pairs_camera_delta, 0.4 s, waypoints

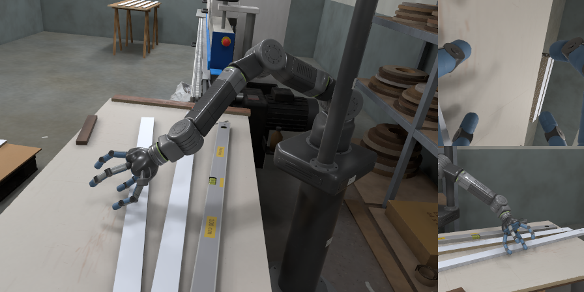R -301 105 952, -85 51 11, -46 -84 29, 108, tips 0 -63 146, 61 0 147, 0 61 147, -66 -3 146. Camera 610, 9 -89 -44

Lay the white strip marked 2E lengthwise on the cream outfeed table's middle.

position x=+46 y=-28 z=+8 rotation rx=+2.9 ry=+5.3 rz=-11.3 grip=-1 thumb thumb_x=+0 thumb_y=+0 thumb_z=+0 index index_x=+0 index_y=+0 index_z=+0 middle middle_x=+0 middle_y=+0 middle_z=+0 ring ring_x=+4 ring_y=+3 ring_z=+1
